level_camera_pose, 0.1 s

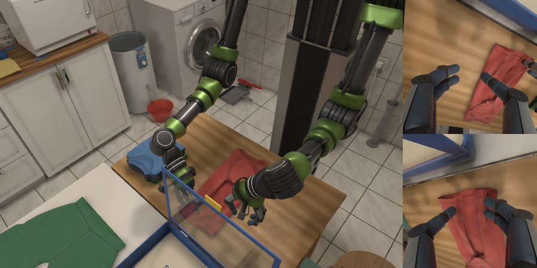R -81 852 533, 16 95 -27, -62 31 72, 48, tips 0 -33 145, 12 33 146, -12 33 146. L 81 795 459, -8 100 1, -90 -8 44, 37, tips 0 28 145, 12 -27 146, -12 -26 147. Base. Camera 909, -4 70 71, 100 5 0
R480713383516595473438531572048t500500500i500500500m500500500 L520699365492600501410492544037t500500500i500500500m500500500 B500500500

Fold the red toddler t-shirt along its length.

R478712386513597478434525571042t500505500i500496500m500495499 L514703366490599502415491551037m500499500
